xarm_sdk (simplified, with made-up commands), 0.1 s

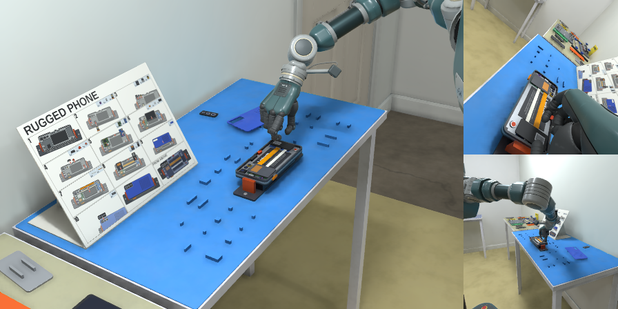R 431 -294 61, 4 8 -100, 52 85 9, 16, tips 17 25 107, 18 68 108, 7 43 73, -10 39 64, -21 39 58. Base. Camera 456 1052 799, 7 -86 -50, -100 -6 -3
arm.set_servo_cartesian([431.0, -293.9, 61.1, 174.9, -0.1, 148.8])
arm.set_gripper_position(143)
arm.move_thumb(17.2, 24.6, 106.6)
arm.move_index(17.7, 68.2, 107.7)
arm.move_middle(6.6, 43.2, 73.4)
arm.move_ring(-9.8, 39.3, 64.1)
arm.move_little(-21.5, 38.8, 57.9)
base.move(0.0, 0.0, 0.0)

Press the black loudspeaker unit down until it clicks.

arm.set_servo_cartesian([430.4, -296.8, 70.8, 168.3, -0.1, 148.8])
arm.set_gripper_position(144)
arm.move_thumb(17.1, 24.6, 106.6)
arm.move_index(17.7, 68.3, 107.7)
arm.move_middle(6.6, 43.2, 74.3)
arm.move_ring(-9.8, 40.3, 65.1)
arm.move_little(-20.7, 38.3, 59.0)
